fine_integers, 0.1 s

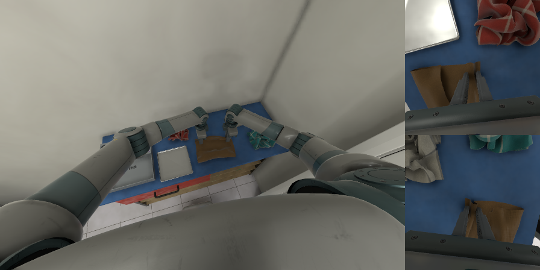R 558 -276 793, 1 0 -100, -100 8 -1, 20. L 577 -100 793, 1 0 -100, 100 -3 1, 20. Base. Head -12 58. Camera 122 -16 1611, 51 -11 -85, -21 -98 0
55758,-27577,79325,-21247,23111,-88,2011,57684,-9955,79325,22488,21871,44,2008,0,0,0,-2101,10137

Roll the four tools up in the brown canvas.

55352,-27651,78894,-21249,23112,-64,1611,57245,-9828,78900,22551,21932,-35,1608,3,4,0,-2101,10137
